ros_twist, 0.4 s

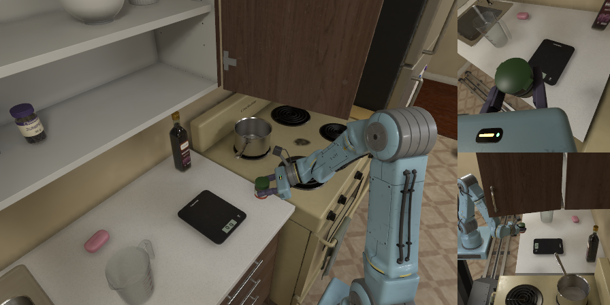R 480 -117 1144, 74 56 -37, 61 -79 0, 42. Camera 142 453 1809, 49 -60 -64, -78 -63 -1

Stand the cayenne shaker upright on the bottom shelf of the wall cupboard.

twist: {linear: {x: 0.017, y: 0.005, z: 0.026}, angular: {x: 0.00, y: 0.00, z: -0.02}}
gripper: {position: 0.028}
